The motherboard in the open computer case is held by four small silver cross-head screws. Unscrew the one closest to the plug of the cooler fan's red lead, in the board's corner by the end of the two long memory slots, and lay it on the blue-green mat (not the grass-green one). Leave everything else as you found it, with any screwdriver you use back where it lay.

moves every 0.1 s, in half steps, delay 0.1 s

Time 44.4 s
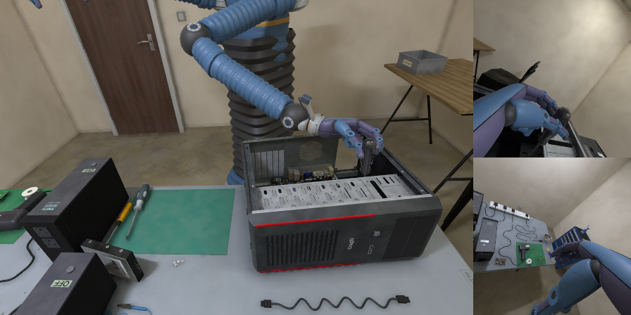C534 R360493489500600500424500435116t515473639i523611642m506611642r489612637e368471625 L572590385520519404402506481028t513481645i524437642m507437642r490464558e458541512

L517494509499506499500t503477499i498513495m499515493e513612548
L524494511499504499500t503475499e528640559
L503498503500512500500t504475499e540644566
L490498498499518501500e542616554
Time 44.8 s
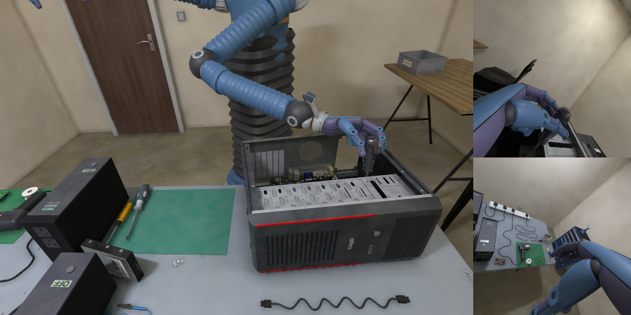C534 R360493489500600500424500435116t515473639i523611642m506611642r489612637e368471625 L574589386515519403401507486028t513481645i524438642m507437642r490464558e464570526

L493496501497516500500e540586539
L500494503497514500500
L503494503500516500500
L506496503500522500500
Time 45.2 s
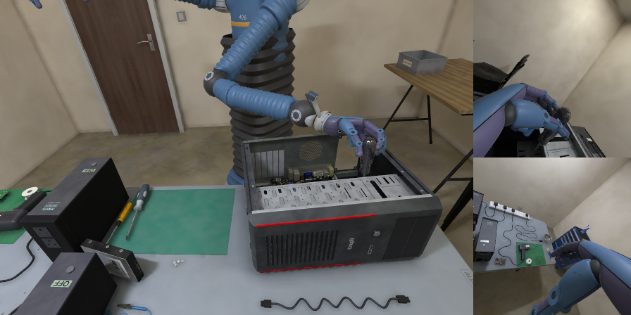C534 R359493489500600500424500435116t515473639i523611642m506611642r489612637e368471625 L572590386504519402400506497028t514481645i524437642m507437642r490464558e474589534

L507496504499526499500
L507496504497528500500
L506496503499528501500
L507496502500528500500
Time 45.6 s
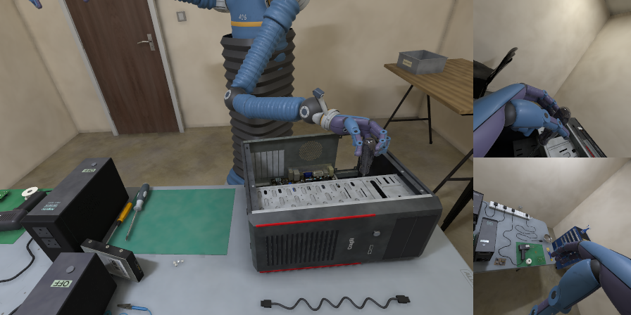C534 R360493489500600500424500435116t515473639i523611642m506611642r489612637e368471625 L572590386486519403401506515028t514481645i524437642m507437642r490464558e499614544

L508494503500534500500
R498498504 L510494502497538500500e666574525
L510496502497542500500e657556515
L510494502500544500500e648538506
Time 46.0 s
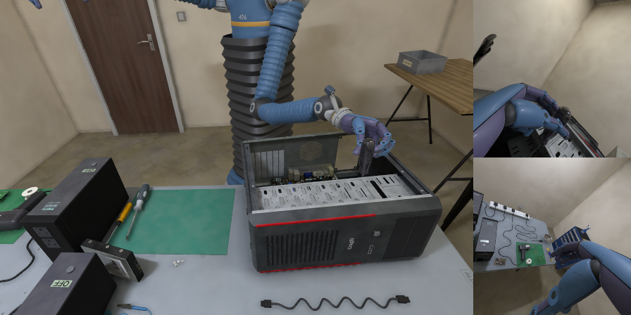C534 R360493489500600500424500435116t515473639i523611642m506611642r489612637e368471625 L572590386463519409408506539028t514481645i524437642m507437642r490464558e530628549

L513494499500548500500e661526497
L513492496499556501500e683514490
L514492495499560501500e715500487
L514492495500562500500e721478479
